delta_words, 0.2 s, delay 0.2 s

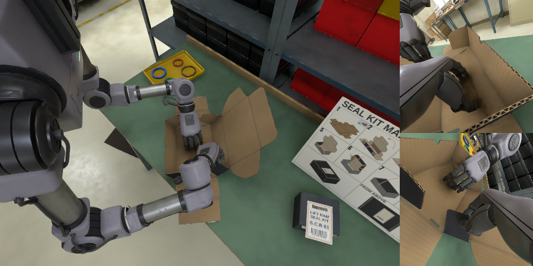R 3 764 340, 39 92 4, -10 0 100, 0, tips 17 40 123, 21 53 126, 5 50 124, -10 38 114, -28 49 110. L -100 825 479, 0 100 0, -15 0 99, 63, tips 19 -9 124, 24 -87 125, 5 -87 124, -14 -87 122, -37 -88 109. Base. Camera 841, -5 85 52, 100 6 0

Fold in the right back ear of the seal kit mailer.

R left 13 down 32 away 5 cw 6 tipleft 4t503533482i498478489m500490494r500508507l500500500 L left 3 down 6 away 1 tipaway 1 open 2t496502500i500501500m500499501r500500500l500500500 B500500500
